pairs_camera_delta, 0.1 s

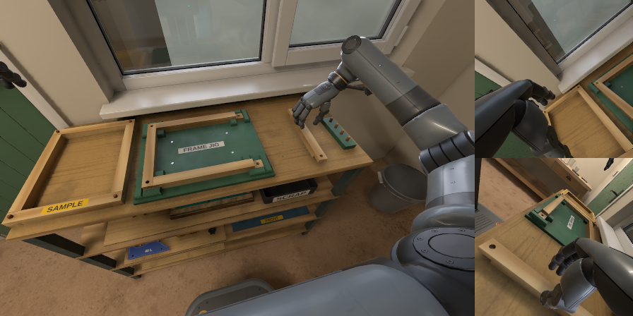R 252 -125 657, 0 64 77, -97 17 -15, 39, tips 17 19 124, 26 74 125, 6 75 125, -15 74 121. L -428 -107 327, 0 64 77, 24 74 -62, 96, tips 17 13 122, 29 -106 123, 6 -107 125, -18 -107 121. Base. Head -14 50. Camera 488, 0 -64 -77

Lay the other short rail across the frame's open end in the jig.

R: position x=+0 y=+3 z=+3 rotation rx=+0.1 ry=+0.2 rz=-0.2 grip=+1 thumb thumb_x=+0 thumb_y=+0 thumb_z=+0 index index_x=+0 index_y=+0 index_z=+0 middle middle_x=+0 middle_y=+1 middle_z=+0 ring ring_x=+0 ring_y=+0 ring_z=+0 | L: position x=+0 y=+0 z=+0 | base forward=+0 left=+0 turn_left=+0.0
